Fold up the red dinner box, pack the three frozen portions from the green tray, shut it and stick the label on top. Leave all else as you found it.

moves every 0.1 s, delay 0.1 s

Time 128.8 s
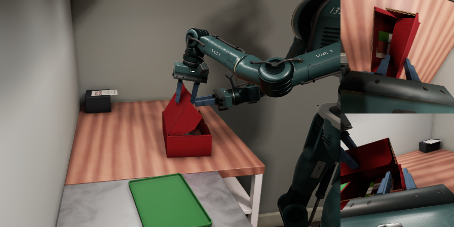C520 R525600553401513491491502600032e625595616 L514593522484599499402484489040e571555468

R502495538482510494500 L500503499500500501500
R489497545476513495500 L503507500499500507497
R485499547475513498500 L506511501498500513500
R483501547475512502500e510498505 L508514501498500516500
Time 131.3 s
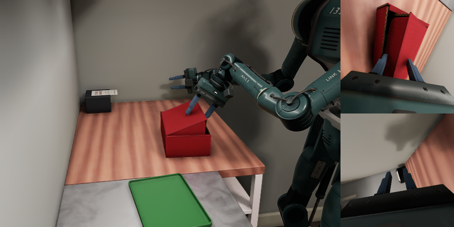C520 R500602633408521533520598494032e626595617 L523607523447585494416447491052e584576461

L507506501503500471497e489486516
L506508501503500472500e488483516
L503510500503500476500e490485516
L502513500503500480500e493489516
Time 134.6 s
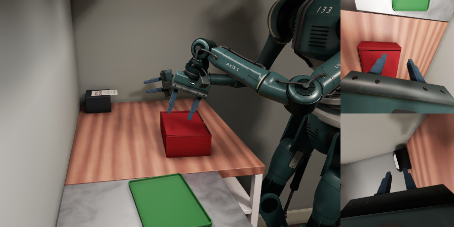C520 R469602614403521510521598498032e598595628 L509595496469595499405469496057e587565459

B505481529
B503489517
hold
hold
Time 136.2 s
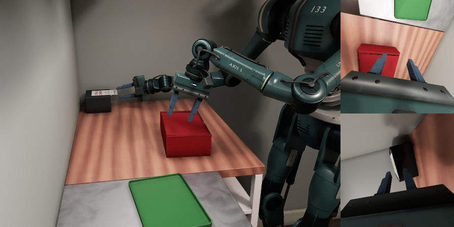C520 R440608613402520504520598499032e570591622 L509595492469595497405469489057e590565462

R496500500
hold
hold
hold
hold
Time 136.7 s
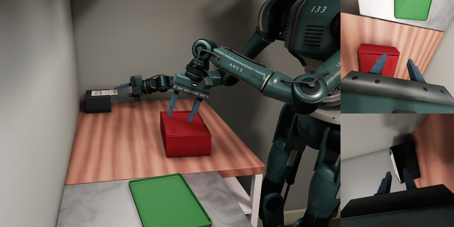C520 R438608613402520504520598499032e567589620 L509595492469595497405469489057e590565462

hold
R501501501
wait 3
R500500500500500500468
hold
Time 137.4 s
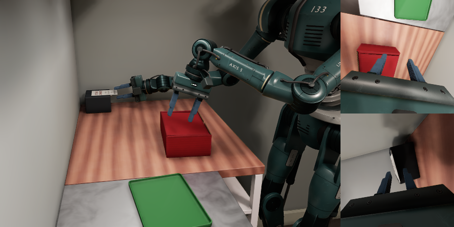C520 R438608614402520504520598499032e567589621 L509595492469595497405469489057e590565462

hold
hold
hold
hold
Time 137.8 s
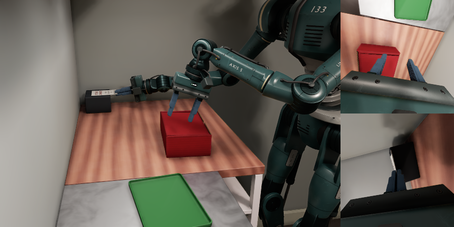C520 R438608614402520504520598499001e567589621 L510595492469595497405469489057e590565462

hold
hold
R506496496e504499512
R513487490
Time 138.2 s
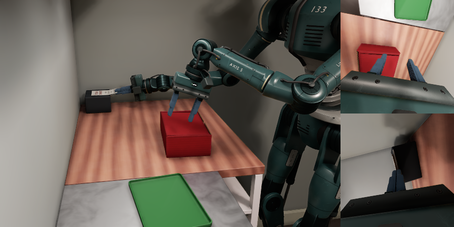C520 R438607614402519504519598500000e567590620 L510595492469595497405469489057e590565462

R519478479
R520476470
R521478464e511507496
R524481463e512509493
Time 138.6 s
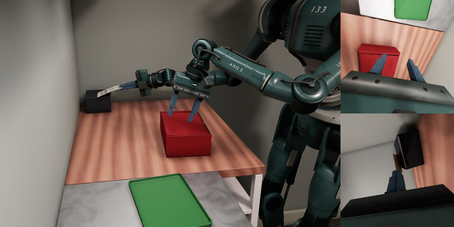C520 R446598604402520504520598499000e572591624 L510595492469595497405469489057e590565462

R529487463e515512488
R533493462500501500500e519514482
R535496461e522514479
R535498461e523514478
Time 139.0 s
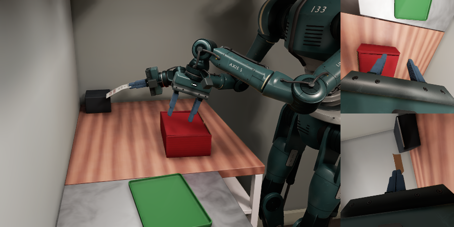C520 R459594588402521505521598499000e578596620 L509595492469595497405469489057e590565462

R536499462500501500500e523513477
R536499462e523511476
R536499461e524509475
R536499462e524507474
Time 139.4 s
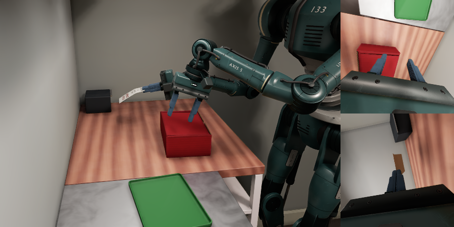C520 R475593571402521506521598499000e588601610 L509595492470595497405469489057e590565462

R536499462500501500500e524505474
R536499461e523504474
R536499461e520502477
R536499461500501500500e510501488
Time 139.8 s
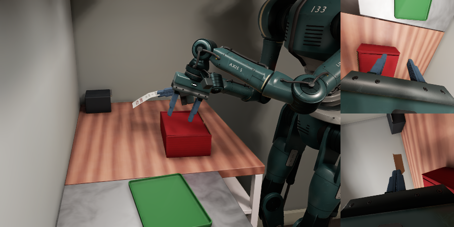C520 R490593555402521507521598499000e598604599 L509595492469595497405469489057e590565462

R536499462e497499497
R535499461e488498499
R535499461e484497496
R536499461499501500500e481497491
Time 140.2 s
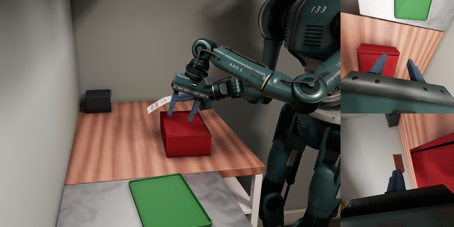C520 R506592538402521508521598499000e599604596 L509595493469595497405469489057e590565462

R536499461e480495486
R533499464e481494483
R521499477e488495487
R508500492e495498495
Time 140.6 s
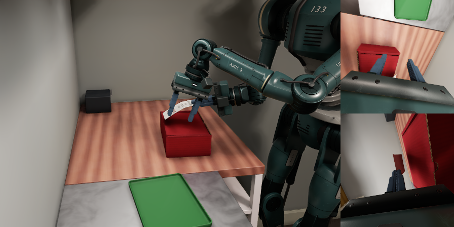C520 R520591523402520508520598498000e591602590 L509595492469595497405469489057e590565462

hold
hold
R499500500
hold
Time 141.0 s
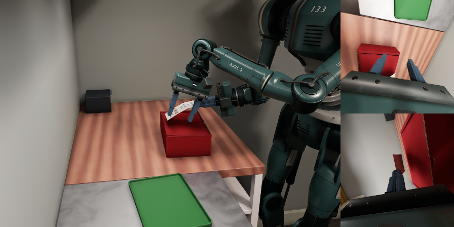C520 R521592523403521508521598498000e590601589 L509595493469595497405469489057e590565462

hold
R499500499
hold
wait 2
R500507500
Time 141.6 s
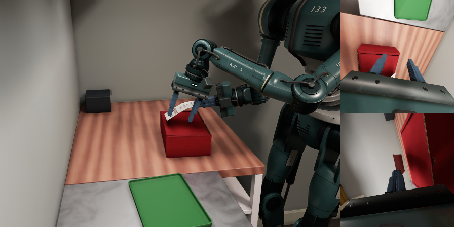C520 R521592522403521508521598498000e590601589 L509595492469595497405469489057e590565462

R499514500 L499501503
R499518500 L493505517
R500517500 L486509534
R502517501 L482511543
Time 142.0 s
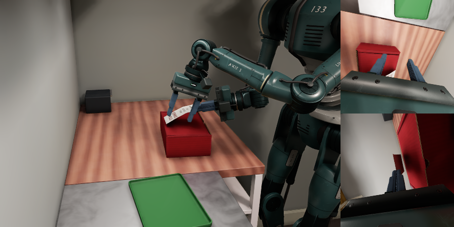C520 R521596522403521508521598498000e591601590 L508596495470595497405469489057e589565464

R503516501 L481511544
R505516500e496500505 L482511542
R505514500 L483512541
R502509500 L486516533500501500500
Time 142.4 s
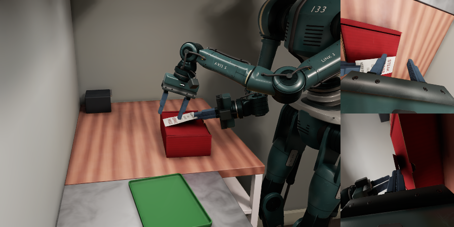C520 R522603522403521508521598498000e591602591 L501601513470595497405470489057e582562480

R501504500 L490519522
L496520510
L499517503
L500510500500500501500
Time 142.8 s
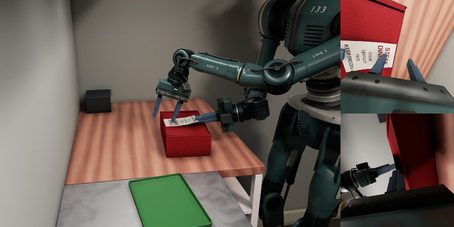C520 R522606523403521508521598498000e591602592 L497608523470595497405470490057e580561491

hold
hold
R500499500500499500512
R502498500
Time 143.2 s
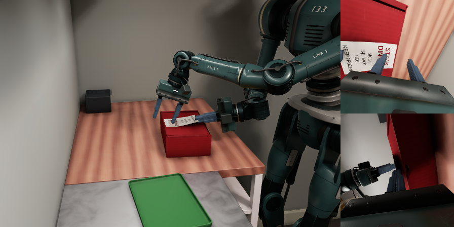C520 R522606523403521509521598498000e591602592 L497609523469595496405469490056e580561491

R508499501
R516500501e502501504
R527498504e506502508
R528496511500500499500e505502513 L499506498
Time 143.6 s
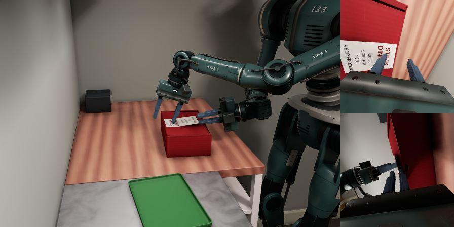C520 R526605523402521508521598499012e592602593 L497609524470595497405470490056e580561491

R519493527500500497500e505503526 L499497498
R505491543500501496500e507502539 L502489498e499498491
R498488552499501496500e512500545 L517489500
R498488552499500496500e514497546 L532498503
